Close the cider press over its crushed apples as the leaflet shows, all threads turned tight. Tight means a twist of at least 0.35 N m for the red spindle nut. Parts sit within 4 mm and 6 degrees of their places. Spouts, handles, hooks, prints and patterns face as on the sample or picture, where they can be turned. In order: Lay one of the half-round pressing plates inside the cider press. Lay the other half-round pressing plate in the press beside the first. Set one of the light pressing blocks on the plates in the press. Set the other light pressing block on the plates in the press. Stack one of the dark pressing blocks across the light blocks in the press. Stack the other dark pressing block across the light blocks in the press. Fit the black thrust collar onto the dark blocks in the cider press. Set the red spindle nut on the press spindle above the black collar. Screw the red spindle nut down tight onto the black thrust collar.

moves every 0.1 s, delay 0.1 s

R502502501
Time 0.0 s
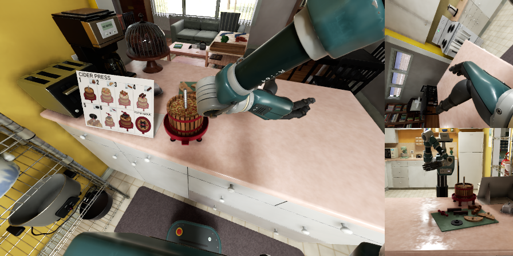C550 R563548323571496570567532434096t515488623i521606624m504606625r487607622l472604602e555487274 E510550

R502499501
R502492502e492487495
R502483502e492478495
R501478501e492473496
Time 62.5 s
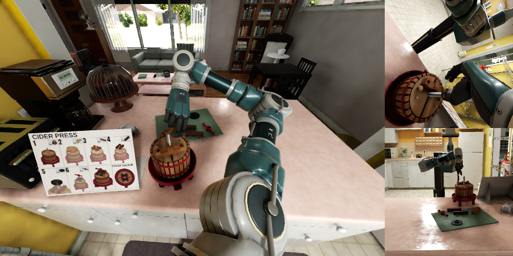C542 R483578335466594491517496401034t515522624i523571625m507571625r490540565l478539557e561562336 E439541

R491501522501520496500l500500502
R491501522501520497500
R491502522501520498500
R492504521500520497500
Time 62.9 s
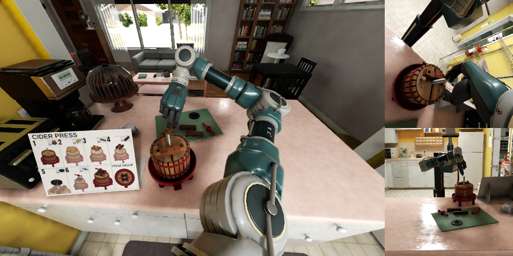C542 R480578346469595500489496401034t515522624i523571625m507571625r490540566l478539559e560561336 E439541

R492506521500520497500
R492508520500520497500
R493509519500520498500
R493511518500520498500
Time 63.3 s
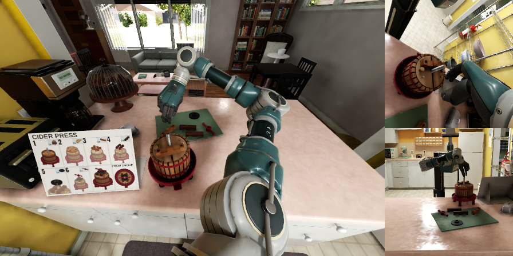C542 R476580355475596507461496408034t515522624i523571625m507571625r490540566l478539560e560561337 E439541

R494513517499520498500
R493516517499520498500
R493517517499520498500
R494518516499520498500
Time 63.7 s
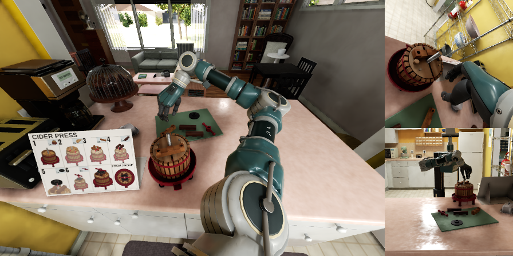C542 R473585363480597512437497422034t515522624i523571625m507571625r490540566l478539560e560561336 E439541

R494519515499520498500
R494519515498520498500
R494519515498520498500e498503500
R494519516498520498500e498503500
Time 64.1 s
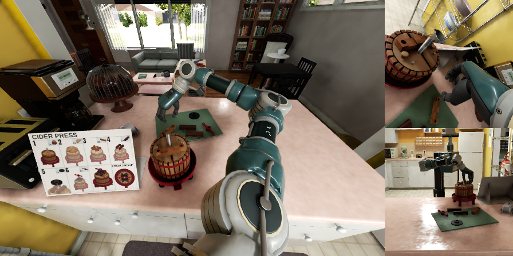C542 R471593371487598513418497443034t515522624i523571625m507571625r490540566l478539560e561561336 E439541

R494520516499520499500e498501500
R494519516498520499500e498499500
R494519515498520499500e497499501
R494519516498519499500e496499502
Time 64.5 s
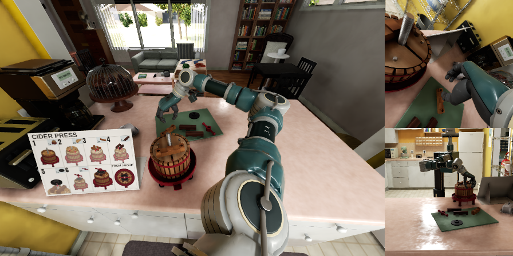C542 R469600378493599512405498469034t515522624i523571625m507571625r490540566l478539560e560562336 E439541

R494520516498519499500e495499503
R494520516498520500500
R494519516498520500500
R495519516498520500500
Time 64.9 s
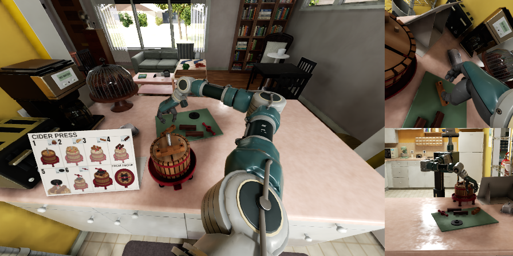C542 R466608385498600510400498496034t515522624i523571625m507571625r490540566l478539560e558561337 E439541

R495519516498520500500
R495520516498520500500
R494519516498520500500
R494519516498520500500
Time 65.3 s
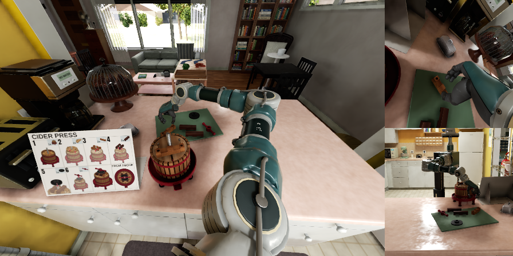C542 R464616392500600506403499524034t515522624i523571625m507571625r490540566l478539560e555561339 E439541

R494520516498520500500
R495522515498518501500
R496524513498516501500
R498521509499512501500
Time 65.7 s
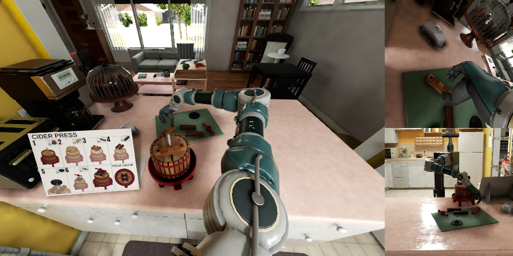C542 R461624399501600502413500549034t515522624i523571625m507571625r490540566l478539560e549560342 E439541

R499516505500508500500
R500509501500504500500e496498502
Re498497501
hold
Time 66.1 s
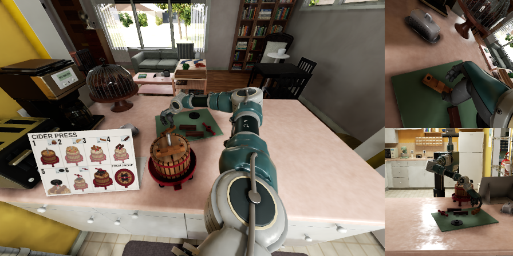C542 R460632402500600500420500560034t515522624i523571625m507571625r490540566l478539560e546561343 E439541

hold
hold
R496503494
R493507490501501500500
R490511486
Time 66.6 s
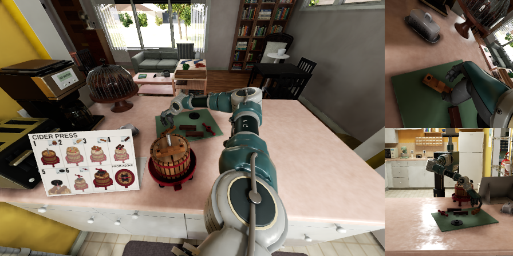C542 R460633402500600500420500560034t515522624i523571625m507571625r490540566l478539560e545561343 E439541

R490513486500501500500
R491514487
R494513490t500502500i500497500m500497500
R497512493t500505500i500495500m500495500
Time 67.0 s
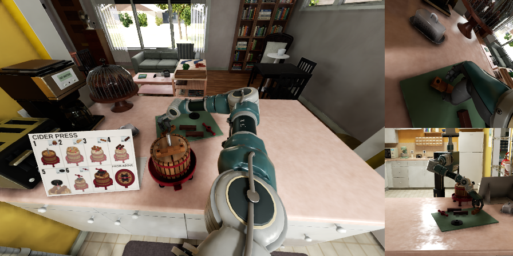C542 R456637397500600500421500561034t515522624i523571625m507571625r490540566l478539560e543561344 E439541

R499511496i500495500
R500507498t500504500i500495500m500495500
Rt500504500i500495500m500495500
Rt500504500i500495500m500495500
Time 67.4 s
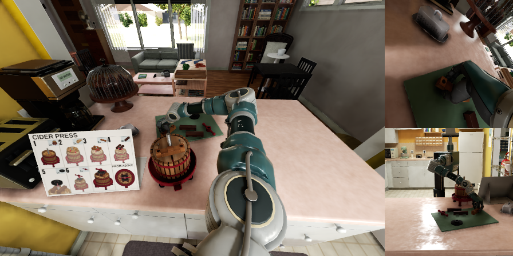C542 R455642396500600500421500561024t515527624i524566625m507566625r490540566l478539560e542562344 E439541

Rt500503499i500498499m500498499
R501499498t501513496i499495498m499495497r500500498l501500498
R501495498t502523492i498490496m499491495r500500497
R500488499t503525491i498488496m499489495l501501497
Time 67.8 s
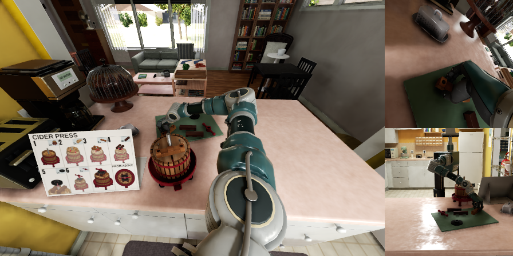C542 R455642396500600500421500561022t515527624i524564625m507564625r490540566l478539559e542562344 E439541

R500481498r500500497
R500477498i499487496m500488495r500500497l501500498
R500480498l500500498
R500485498r500500497l500500498
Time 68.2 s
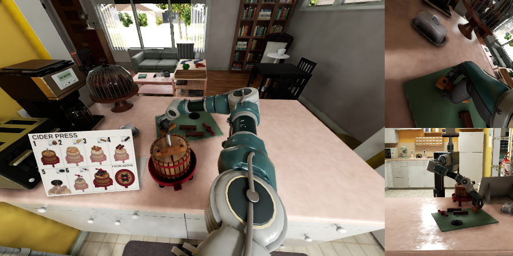C542 R455635396500600500421500561019t515529624i523564625m506564625r490540562l479540556e544561344 E439541

hold
R500497498r500501497l500501498
hold
hold
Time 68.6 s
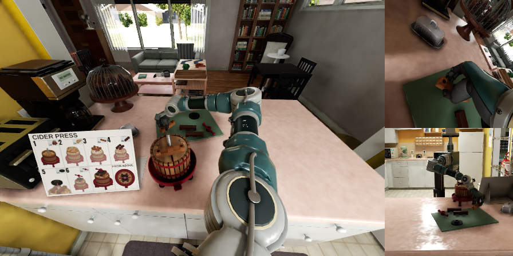C542 R455631396500600500421500561019t515529624i524563625m507564625r490541559l478540553e545561343 E439541

R501493495501501500500r500501498l500501498
R502485490501503500500
R504474480500506500500
R506467471500510500500r500501499
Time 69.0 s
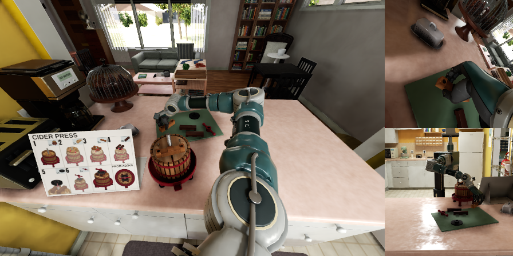C542 R456627393500600500423500563019t515529624i524563625m507564625r490542557l478542551e547561342 E439541

R507462463501513500500
R508460460501514499500
R508459458500515499500
R508459458500515499500
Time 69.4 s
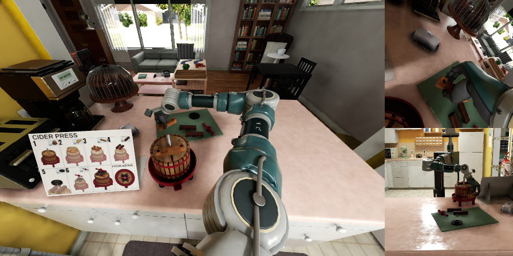C542 R458612379500600501435499576019t515529624i524563625m507564625r490542556l478542551e555561339 E439541

R508460458500515499500
R508460458500515499500
R508459458500515499500
R508459458500514499500
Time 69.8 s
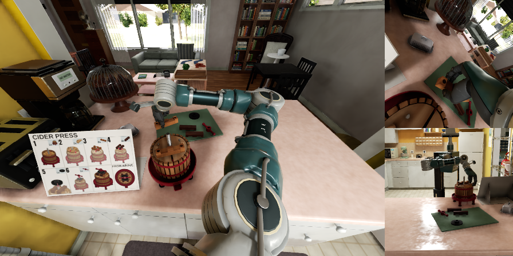C542 R462595363501600502453499588019t515529624i524563625m507564625r490542556l478542551e557560338 E439541

R508461459500514499500
R508467461500513499500
R506488469499510498500
R504511478499506498500
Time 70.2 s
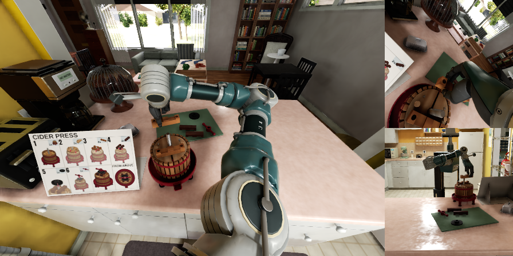C542 R466581348501600502470498595019t515529624i524563625m507564625r490542556l478542551e551557341 E439541

R503529487
R502533492
R501529494
R501521495
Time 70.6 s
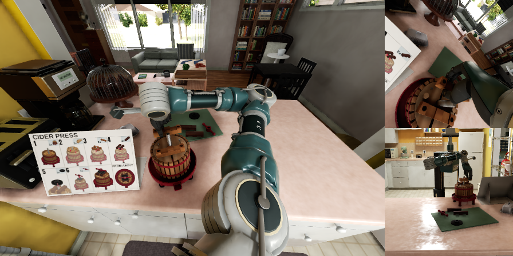C542 R467591343503600501474500596019t515529624i524563625m507564625r490542556l478542551e551558341 E439541

R501512496
hold
hold
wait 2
R500504496501501500500
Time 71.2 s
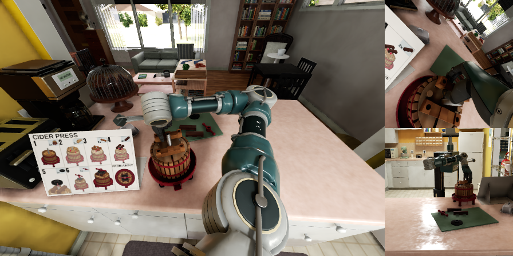C542 R467596343503600501474500596019t515529624i524563625m507564625r490542556l478542551e552559341 E439541

R500508493502502500500
R500509493502501500500
R500509496
R501508499
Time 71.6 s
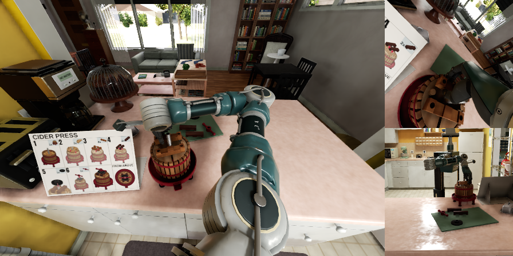C542 R467598341503600503475498597019t515529624i524563625m507564625r490542556l478542551e550559341 E439541

R501507499
R501505498
R500505498
R500505499
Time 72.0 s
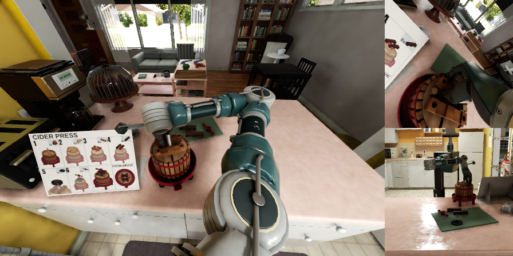C542 R467601341503600503475498597019t515529624i524563625m507564625r490542556l478542551e551559341 E439541

R500505499t504523492r499501500
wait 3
R500501499t502512497i499493498m499494498
R500500499t499500500i500500501m500499500
Rt500499500i500501500m500501500
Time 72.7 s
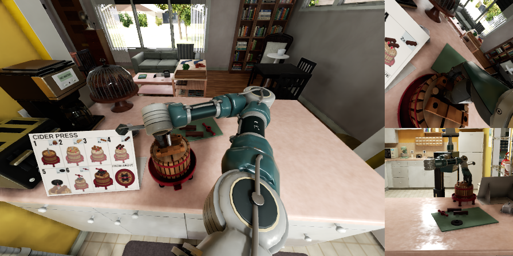C542 R467602341503600503475498597020t515529624i524563625m507564625r490543556l478542551e551559341 E439541

R500500499t500499500i500502500m500502500
Rt500499499i500502499m500502499
Rt500498500i500503500m500503500
R500500498i500502500
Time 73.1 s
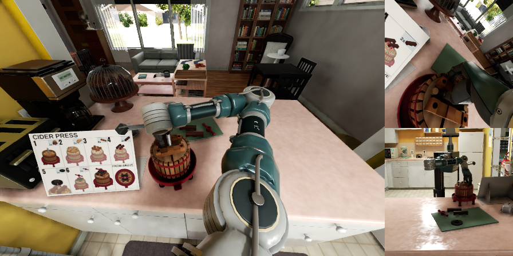C542 R467602342503600503475498597025t515526624i524566625m507566625r490543556l478542551e551559341 E439541

R500499498
R500493498i500501500r501498503l501498502
R500484498r500499503l501498505
R500472499i499501500m499501500r500498506l500499504
R501462499t500498500i499503500m499503500r500500504l500499503
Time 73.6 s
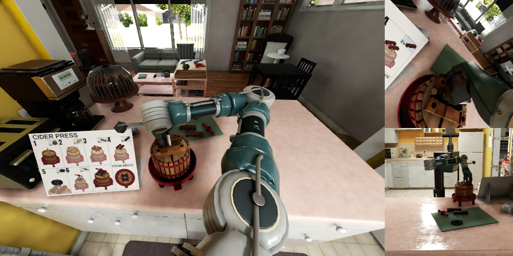C542 R466599341503600503475498597028t515525624i524568625m507568625r490541558l479540553e550559341 E439541

R505456503500501500500l500500502
R510457509i500502500r500500502
R522471521500502500500r500500502l501500502
R532489531500504500500r500500502
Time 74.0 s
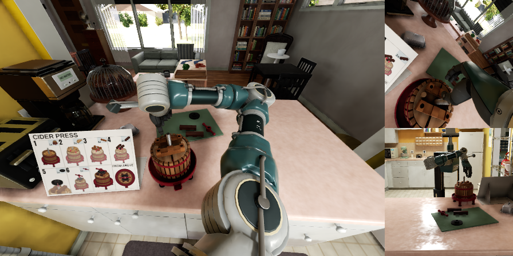C542 R468582343502600503476498597033t515523624i523571625m506571625r490541562l478539557e550557342 E439541

R539503537500505500500r500500502l500500502
R538510538500505501500l500500502e538515476
R535518535500505501500e534516476
R532526532500504501500r500499501e530516476
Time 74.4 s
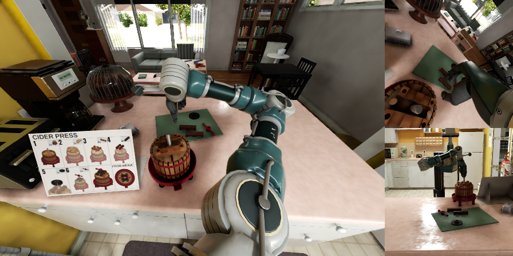C542 R482580358502600502481499598033t515523624i524571625m506571625r490541565l478539559e564561334 E439541

R530534529500504500500e528511476
R528538527500504500500
R527541526500505500500
R526541525500505501500
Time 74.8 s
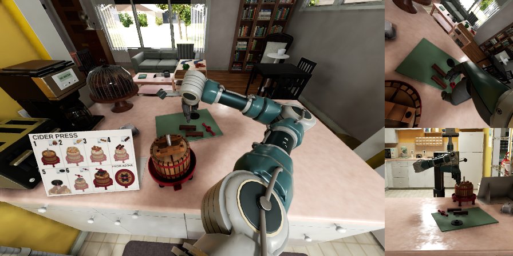C542 R494593371502600501487499599033t515523624i524571625m506571625r490540566l478539560e575566325 E439541

R526541526500505501500
R526541526500504501500e510505488
R526541526500504500500
R525540525501504500500
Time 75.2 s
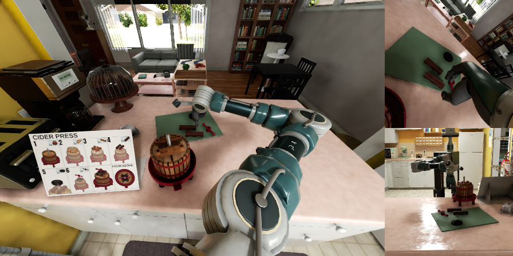C542 R505610382501600500494500600033t515523624i524571625m506571625r490540566l478539560e581567319 E439541

R522538521501504500500
R517535516500503501500
R510527510500502501500
R505519505
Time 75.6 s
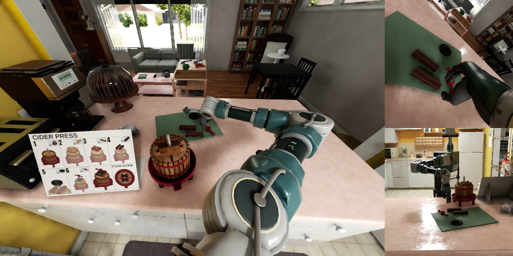C542 R514625391500600500499500600033t515523624i524571625m506571625r490540566l478539560e582567317 E439541

R502510501
Re499505500
hold
hold
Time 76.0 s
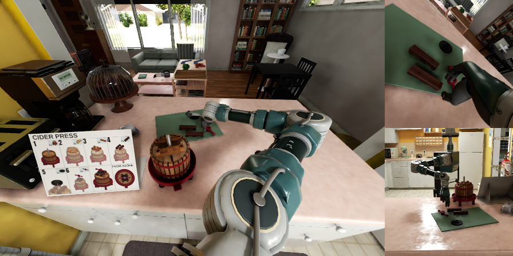C542 R516630393500600500500500600033t515523624i524571625m506571625r490540566l478539560e581567318 E439541

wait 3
R498500499
hold
hold
R500501499
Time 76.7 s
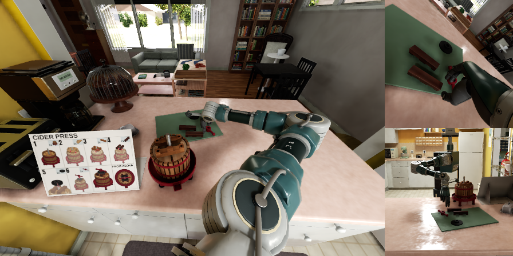C542 R515630393500600500500500600033t515523624i524571625m506571625r490540566l478539560e581568318 E439541

hold
R499502499
R495507500500501500500
R490512501
R486516501
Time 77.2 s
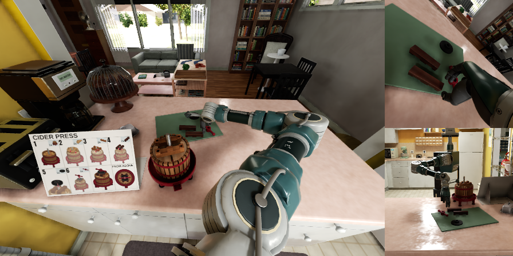C542 R514632393500600500501500600033t515523624i524571625m506571625r490540566l478539560e581568318 E439541

R485517501501501499500t500502500i500497500m500498500
R489516500t500504500i500495500m500495500
R495513499500500500500i500495500
R500508499t500504500i500495500m500495500
